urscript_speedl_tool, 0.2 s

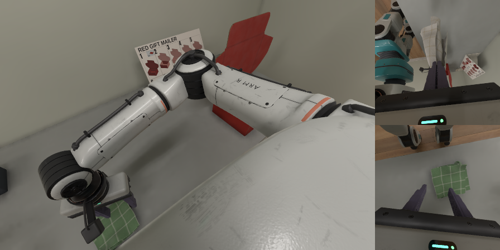R -200 502 100, 0 100 0, -93 0 -36, 65. L -436 212 -37, 55 70 45, -63 0 78, 2. Base. Head -36 50. Camera 581, 0 77 64, 100 0 0

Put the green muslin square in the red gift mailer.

speedl(in_tool([0.019, 0.008, 0.080, 0.00, 0.00, -0.53]), a=5) # right
rq_move(116) # right
speedl(in_tool([0.000, 0.000, 0.000, 0.00, 0.00, 0.00]), a=5) # left
rq_move(255) # left
set_base([0.000, 0.000, 0.00])
set_head([0.00, 0.00])
